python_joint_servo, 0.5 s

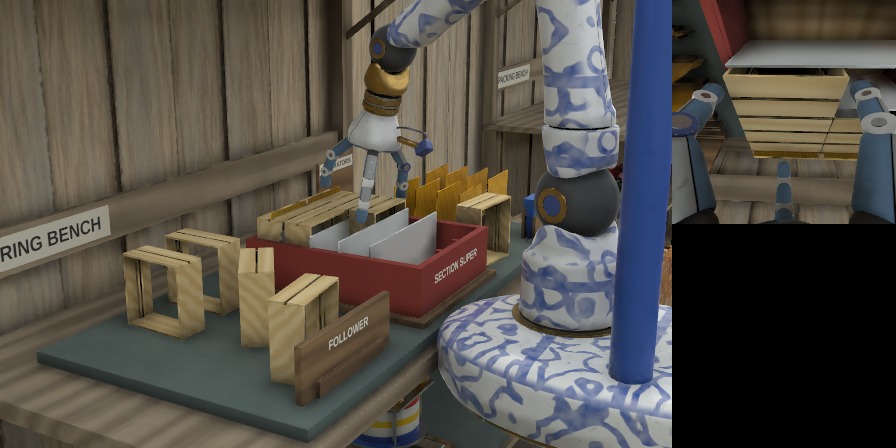R joints 21 1 7 123 2 42 -75, 444 -91 1008, 24 -4 -97, 50 86 9, 138, tips 0 -76 146, 71 41 147, -63 36 147. Torso joints 506. Base. Camera -279 1193 1373, 50 -82 -27, -86 -51 -1
arm.servo_j([0.365, 0.022, 0.117, 2.141, 0.031, 0.729, -1.303])
arm.gripper.move(0.138)
arm.move_thumb(0.000, -0.076, 0.146)
arm.move_index(0.071, 0.041, 0.147)
arm.move_middle(-0.063, 0.036, 0.147)
torso.move(0.506)
base.move(0.000, 0.000, 0.000)

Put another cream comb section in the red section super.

arm.servo_j([0.362, 0.006, 0.119, 2.123, 0.034, 0.764, -1.308])
arm.gripper.move(0.130)
arm.move_thumb(0.000, -0.073, 0.147)
arm.move_index(0.063, 0.037, 0.148)
arm.move_middle(-0.062, 0.036, 0.148)
